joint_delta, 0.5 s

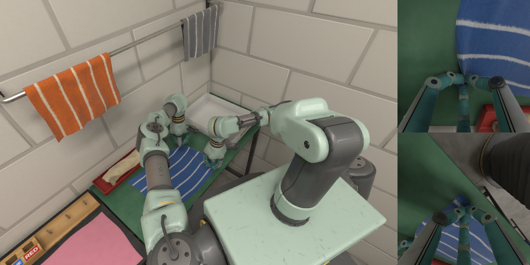R joints 72 27 -85 114 105 -106 -13, 428 -57 841, 5 10 -99, -68 73 4, 0, tips 0 -4 148, 4 5 148, -5 4 149. L joints 87 -3 -112 39 136 -96 46, 607 22 835, -10 4 -99, -91 40 11, 1, tips 0 9 143, 7 -3 142, -7 -4 142. Torso joints 347. Base. Camera -64 210 1625, 64 -27 -72, -42 -91 -3

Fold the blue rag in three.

R510500499504510498507551t500470499i525512499m476513498 L500500500501500500501526t500476484i472516474m528516474 B500500500
